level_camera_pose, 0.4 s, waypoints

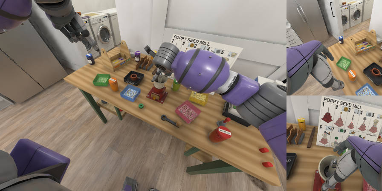R 96 335 433, -24 93 27, 75 1 66, 95, tips 15 -8 124, 24 102 125, 6 102 125, -10 40 66. L -198 144 371, 21 94 27, 77 1 -64, 44, tips 15 -6 124, 15 -87 125, 6 -43 74, -10 -40 66. Base. Head 18 49. Camera 501, 0 76 65, 100 0 0
R524584358476593527575501566095t500500500i500500500m500500500r500500500 L451536343521594527577501436044t500500500i500500500m500500500r500500500 B500500500 E500500

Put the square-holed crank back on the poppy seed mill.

R524583358476593527575501566093t500503500i500497500m500497500 Lr500499500
